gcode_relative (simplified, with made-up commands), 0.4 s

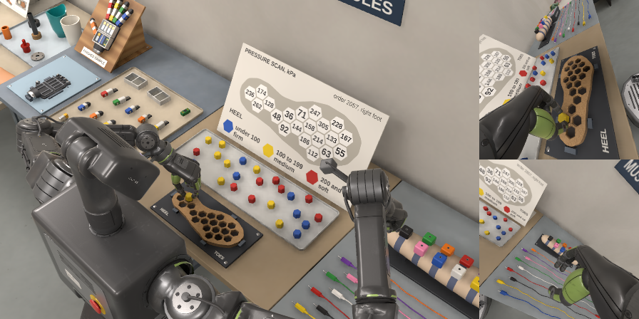R 424 -331 360, -18 3 -98, 98 -2 -18, 38, tips 15 21 124, 24 73 125, 6 73 125, -10 40 66, -21 39 59. L 403 257 44, -1 0 -100, -52 85 0, 7, tips 15 -31 125, 15 -62 126, 7 -44 69, -10 -41 61, -21 -40 55. Base. Camera -285 -708 1373, 48 51 -71, 70 -71 -4

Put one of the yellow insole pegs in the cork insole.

T1 G91 G1 X0.0 Y0.0 Z0.0 A0.0 B0.0 C0.0 S37.6
T2 G91 G1 X-0.1 Y-0.2 Z-3.9 A0.0 B0.0 C0.0 S0.0
T2 M100 (thumb) -0.4 2.5 0.7
T2 M100 (index) -0.5 -1.7 0.3
